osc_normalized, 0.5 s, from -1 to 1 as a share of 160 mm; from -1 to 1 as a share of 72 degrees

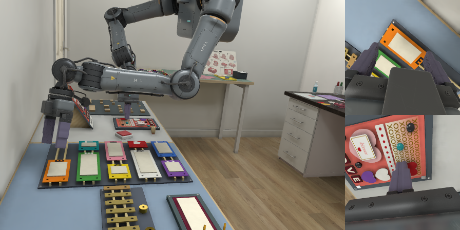R 292 -116 855, 0 0 -100, 100 0 0, 0. L 567 389 927, 13 30 -95, 45 -87 -21, 94. Base. Camera 475 1273 1276, -27 -92 -27, -96 25 10

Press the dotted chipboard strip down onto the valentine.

[-0.131, 0.106, -0.063, 0.000, 0.000, 0.000, 0.99, 0.000, 0.000, 0.000, 0.000, 0.000, 0.000, -1.00, 0.000, 0.000, 0.000]
